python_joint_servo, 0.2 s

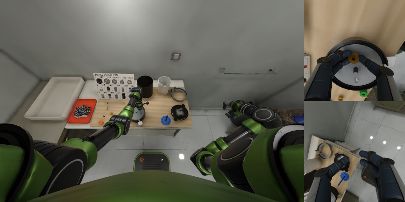R joints 56 4 130 50 -100 118, 404 -499 1216, 31 -15 -94, -87 -45 -22, 24, tips 0 -21 145, 12 20 146, -12 20 146. L joints -11 29 49 14 -112 23, 554 110 924, 4 1 -100, -98 -19 -5, 17, tips 0 18 145, 12 -15 146, -12 -17 146. Torso joints 830. Base. Head 0 58. Camera 103 -1 1821, 53 0 -85, 0 -100 0
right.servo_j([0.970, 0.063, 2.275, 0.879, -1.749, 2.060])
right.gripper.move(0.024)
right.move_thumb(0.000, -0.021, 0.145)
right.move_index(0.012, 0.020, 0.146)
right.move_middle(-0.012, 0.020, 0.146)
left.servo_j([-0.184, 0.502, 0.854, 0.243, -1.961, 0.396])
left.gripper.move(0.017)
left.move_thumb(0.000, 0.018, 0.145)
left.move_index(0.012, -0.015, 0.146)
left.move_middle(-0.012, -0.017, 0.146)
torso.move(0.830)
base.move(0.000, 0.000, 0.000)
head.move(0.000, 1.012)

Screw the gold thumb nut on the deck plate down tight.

right.gripper.move(0.025)
left.servo_j([-0.177, 0.487, 0.893, 0.275, -1.963, 0.457])
left.gripper.move(0.002)
left.move_thumb(0.000, 0.014, 0.144)
left.move_index(0.012, -0.012, 0.145)
left.move_middle(-0.012, -0.014, 0.145)
